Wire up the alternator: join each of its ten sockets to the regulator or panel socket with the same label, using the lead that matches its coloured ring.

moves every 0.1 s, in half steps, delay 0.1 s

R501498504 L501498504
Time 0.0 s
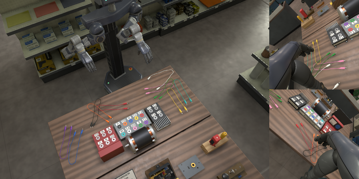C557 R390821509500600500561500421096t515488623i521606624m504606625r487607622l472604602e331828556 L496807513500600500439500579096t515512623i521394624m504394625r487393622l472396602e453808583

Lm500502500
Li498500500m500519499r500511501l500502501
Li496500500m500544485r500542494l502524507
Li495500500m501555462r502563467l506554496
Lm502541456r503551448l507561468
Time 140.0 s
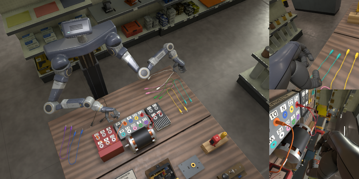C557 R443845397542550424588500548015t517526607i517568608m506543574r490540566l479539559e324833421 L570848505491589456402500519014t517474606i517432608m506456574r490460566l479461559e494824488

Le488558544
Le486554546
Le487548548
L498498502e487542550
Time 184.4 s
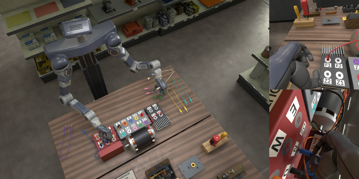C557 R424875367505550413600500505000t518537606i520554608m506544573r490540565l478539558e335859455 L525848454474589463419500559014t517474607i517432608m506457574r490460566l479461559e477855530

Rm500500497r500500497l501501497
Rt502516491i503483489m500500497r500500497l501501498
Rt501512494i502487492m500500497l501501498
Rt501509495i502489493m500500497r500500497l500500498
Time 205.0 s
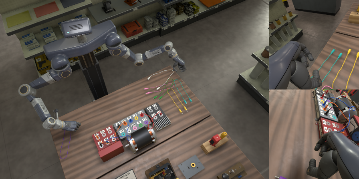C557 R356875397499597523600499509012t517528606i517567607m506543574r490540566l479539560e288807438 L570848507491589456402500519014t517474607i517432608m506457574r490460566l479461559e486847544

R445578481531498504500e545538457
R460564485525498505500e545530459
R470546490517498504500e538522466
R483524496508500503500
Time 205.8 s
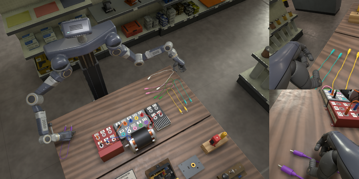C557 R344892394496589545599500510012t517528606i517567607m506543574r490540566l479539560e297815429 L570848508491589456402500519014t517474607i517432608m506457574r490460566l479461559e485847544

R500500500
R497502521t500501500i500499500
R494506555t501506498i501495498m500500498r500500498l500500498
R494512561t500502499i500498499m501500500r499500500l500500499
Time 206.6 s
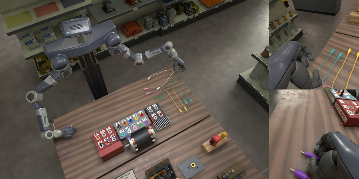C557 R343898403496589545599500510008t518531606i518564607m506543574r490540565l479539559e294818435 L570848507491589456402500519014t517474607i517432608m506457574r490460566l479461559e486847544

R498512500t500503501i500496501
R498504502t500504500i500495500
Rt499504500i500495500
hold
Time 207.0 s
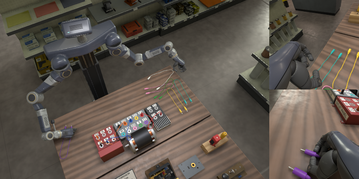C557 R343900403496589545599500510003t518534607i518559608m506543574r490540566l479539559e294819435 L570848508491589456402500519014t517474607i517432608m506457574r490460566l479461559e486847544

Rt500500499i501498499
Rt500505496i501494496m500500498r500501498l500501498
Rt501510494i502490494m500500497r500500497l501500497
Rm500500497l501500497
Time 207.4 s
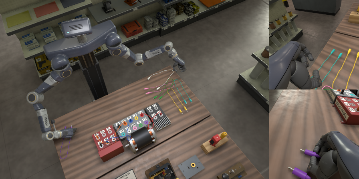C557 R343900402496589545599500510001t518535605i519558607m506543572r490540564l479539557e294819435 L570848507491589456402500519014t517474607i517432608m506457574r490460566l479461559e486847544

Rt501511495i502489495m500500497r500500497l501501498
R501488504m500500497r500500497l501500498
R503472506t501511495m500500497r500500497l500500498
R509450509t501509496i502492496m500500497r500500497l500500498
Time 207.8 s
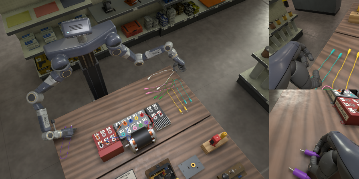C557 R344897403495589545599500510000t518535606i519557607m506543568r491540561l479539555e293818436 L570848507491589456402500519014t517474607i517432608m506457574r490460566l479461559e486847544

R516430512498498500500t500505498i501495498m500500497l500500498e477460507
R529414520498496500500i501496498m500500497r500501497l500501498e477452505
R543404532498492498500m500500497l500501498e477454509
R559406544496490499500m500501498e483460506
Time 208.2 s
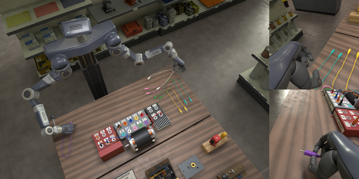C557 R350880407494590543599500513001t518535606i519558608m506543565r491541558l479540552e288809438 L570848507491589456402500519014t517474607i517432608m506457574r490460566l479461559e485847544

R572416554496488499500t501506497i501493496r499501499l500501499e491460495
R580432564496486499500t501508496i501492495m500501499e500472488
R586446569495486497500t501509496i501491495m500501499r499501499l500501499e509480479
R589454570494486497500r500501499e518486469
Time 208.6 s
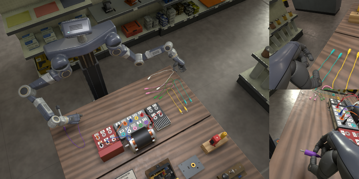C557 R370863422490592538597500525002t518535606i518557607m506545563r490542556l478542551e288802435 L570848507491589456402500519014t517474607i517432608m506457574r490460566l479461559e486847544

R591456572494486497500r500502499e528486458
R593462572494486497500t501506497i501493497e539490448
R593468570489486495500i501494497e554492440
R597472569483486492500t501507497i502493496e564486435
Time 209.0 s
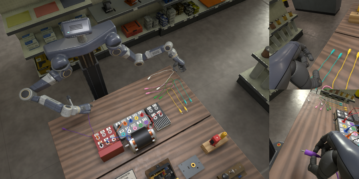C557 R388856434488594531594501534002t518535606i518557608m506545563r490543556l478542551e296799424 L570848507491589456402500519014t517474607i517432608m506457574r490460566l479461559e486847544

R599478571478486489500t501509496i502491495e577482431
R599484569474486486500t501510495i502490494e593478430
R601490569474486486500t501511495i501489494e618478431
R602492566474484486500t501511494e636474436
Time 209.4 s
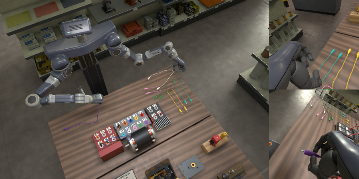C557 R410853449493599513590501544001t518535606i518557607m506545563r490543556l478542551e317794408 L570848507491589456402500519014t517474607i517432608m506457574r490460566l479461559e486847544

R602494566473484484500t501512494i502489494e649474451
R602496564473486482500
R602494564473486482500
R602494564475486481500
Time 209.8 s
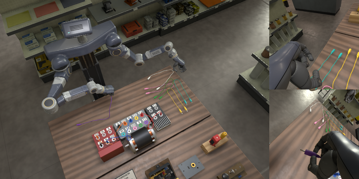C557 R436851464506599491583500556001t518535606i518557607m506545563r490543556l478542551e351789401 L570848508491589456402500519014t517474607i517432608m506457574r490460566l479461559e486847544

R602496562475486479500e646502522 Le500498500
R601496561475486479500e636502535 Le500496500
R601496561475486479500e626506547
R601498561475486477500e617506556 Le502500500
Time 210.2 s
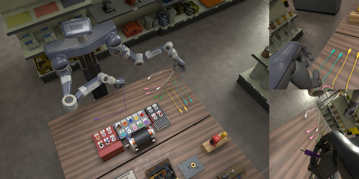C557 R456850476520595477577500564001t518535606i518557607m506545563r490543556l478542551e381790408 L570848508491589456402500519014t517474607i517432608m506457574r490460566l479461559e486847544

R603498560477486477500e604506564 Le502498500
R603496560477486477500e592506568 Le500496500
R601498559477486477500e583506571
R605498544479490477500e571510573
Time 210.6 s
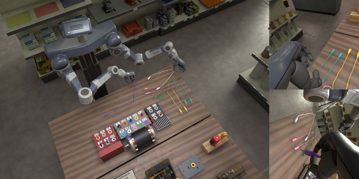C557 R479850490537586465569500572001t518535606i519557607m506545563r490543556l478542551e402790423 L570848508491589456402500519014t517474607i517432608m506457574r490460566l479461559e485847544

R611498525481496478500e558512569
R600500482481508480500e539510551
R581504432484520484500e515512522
R556502393486526486500e495510495
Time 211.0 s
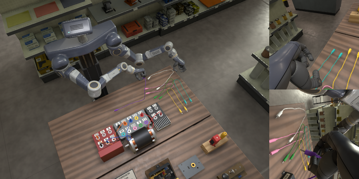C557 R501849487546575452572500569001t518535606i519557607m506545563r490543556l478542551e411792433 L570849508491589456402500519014t517474607i517432608m506457574r490460566l479461559e485847544

R531504378486528488500e483508478
R517506376486528488500e485510480
R516504381484528488500t501508497i501492496e485508482
R518506382482528490500t501505498i501495497e488514488
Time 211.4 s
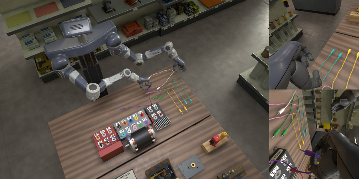C557 R507850460540566436585499553001t518535606i518557607m506545563r490543556l478542551e408794429 L570848507491589456402500519014t517474607i517432608m506457574r490460566l479461559e485847544

R518510384485528492500e493516495
R516534397485528492500e501530508
R512564413483526492500e512548525
R509582446485518494500t500506497i501493497e517556536
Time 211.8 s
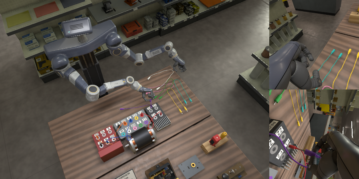C557 R510858437529555422594500534002t519535606i518558608m506545563r490543556l478542551e408801430 L570849508491589456402500519014t517474607i517432608m506457574r490460566l479461559e485847544

R505582475489512495500t501508496i502492496e518552542
R499568496494506497500t501509496i502491495
R498550500496502499500t501510495i502490494
R496528501t501508497i501492496
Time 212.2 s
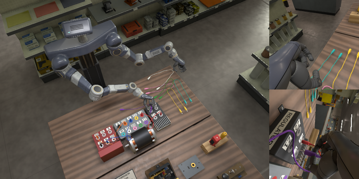C557 R511873433525550417596500529002t519535606i519557607m506545563r490543556l478542551e410810437 L570848508491589456402500519014t517474607i517432608m506457574r490460566l479461559e485847544

R496510501t501505498i501494497
hold
hold
hold
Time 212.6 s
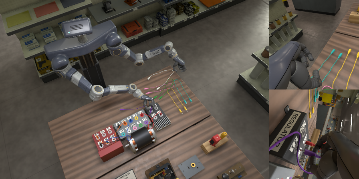C557 R511874433525550417596500529002t519534606i519557608m506545563r490543556l478542551e410811438 L570848508491589456402500519014t517474607i517432608m506457574r490460566l479461559e485847544

hold
hold
R496496501
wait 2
R498476500
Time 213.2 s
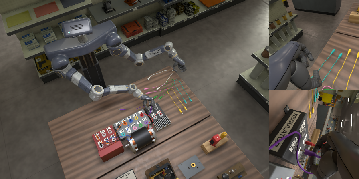C557 R511874433525550417596500529002t519534606i519557608m506545563r490543556l478542551e410811437 L570848508491589456402500519014t517474607i517432608m506457574r490460566l479461559e485847544

R498454500
R496446501
R496450501
R496468501
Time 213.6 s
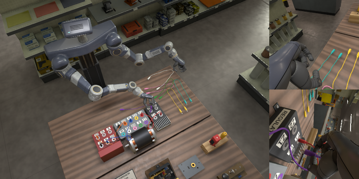C557 R511864433525550417596499529002t519534606i519557608m506545563r490543556l478542551e409806434 L570848508491589456402500519014t517474607i517432608m506457574r490460566l479461559e485847544

hold
R498498500
hold
R498504502
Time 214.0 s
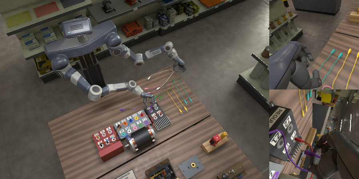C557 R511863433525550417596500529002t519534606i519557608m506545563r490543556l478542551e409805433 L570848508491589456402500519014t517474607i517432608m506457574r490460566l479461559e485847544

R496526503500502498500e506512515
R496550503e507526523
R496556503500500498500e505532523
R496546501e502528518
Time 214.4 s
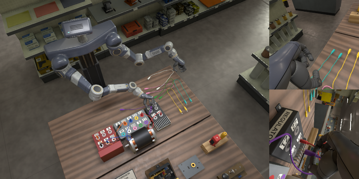C557 R511872433525550417596499528002t519534606i519557608m506545563r490543556l478542551e410810437 L570848508491589456402500519014t517474607i517432608m506457574r490460566l479461559e485847544

R496524501e502516512
hold
hold
hold
R498500500502500498500t501507497
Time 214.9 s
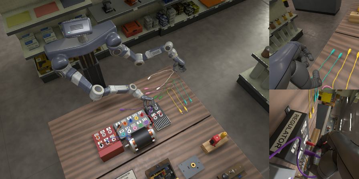C557 R511875434525550417596498528002t519534606i519557608m506545563r490543556l478542551e410812438 L570848508491589456402500519014t517474607i517432608m506457574r490460566l479461559e485847544

R496504501t501509496i501491495
R496508501
R496508501t501510496
R496510501
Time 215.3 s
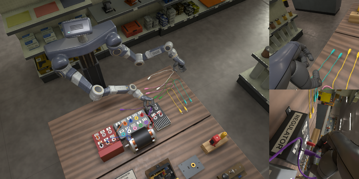C557 R511876433526550417596497528002t519535606i518557608m506545563r490543556l478542551e410813439 L570848508491589456402500519014t517474607i517432608m506457574r490460566l479461559e485847544

R494512501
R494512501t501509496
R496512501t502511495i502489494
R496512501t502513493i503487492 L498498500
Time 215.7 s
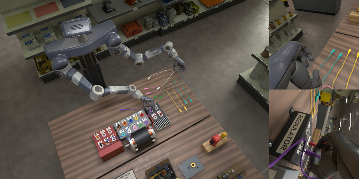C557 R511878433526550417596497528001t518535606i518557608m506545563r490543556l478542551e410814439 L570848508491589456402500519014t517474607i517432608m506457574r490460566l479461559e485847544

Rt503515492i503485491
Rt503517491i504484490
Rt503519489i504482488
Rt502515492i503485491
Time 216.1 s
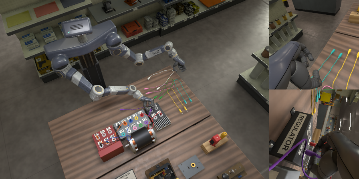C557 R511879433526550417596497528001t518536606i518557607m506545563r490543556l478542551e410814439 L570848508491589456402500519014t517474607i517432608m506457574r490460566l479461559e485847544

R496504503t501505498i501494498
R499504504t500499500i500501500
R499502504t500497500i499502500
R496496503t501497500i500503500
R496482503498500502500t501495502i500504500
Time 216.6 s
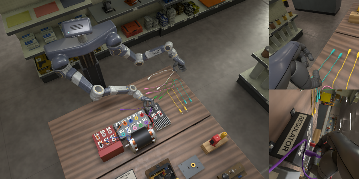C557 R511879434526550417596497528005t518533606i518560608m506545563r490543556l478542551e410814440 L570848508491589456402500519014t517474607i517432608m506457574r490460566l479461559e485847544

R496472503499500504500t500497500
R496478503i499503500m500499504r500499502l500499501
Rm500498507r500498506l501498505
Rm500498508r500499504l500498504
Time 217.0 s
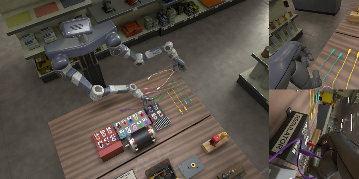C557 R511875434525550417596500528009t518530606i518563608m506544565r490542557l478541551e410812438 L570848508491589456402500519014t517474607i517432608m506457574r490460566l479461559e485847544

Rm500500506r500497504l501498504
Rt500504501i501496500m500501505r500499506l500499505
R496498501i501495500
R496498499i501495500
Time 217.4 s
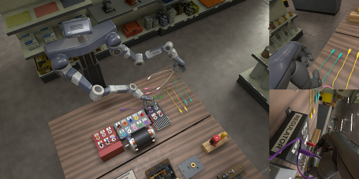C557 R511875434525550417596500528007t518531606i518562608m506543573r490540564l478539558e410812438 L570848508491589456402500519014t517474607i517432608m506457574r490460566l479461559e485847544

Rt499503500i500495500m500500501
R498498498i500495500
Rt500502500i501495500
Rt500502500i501495500
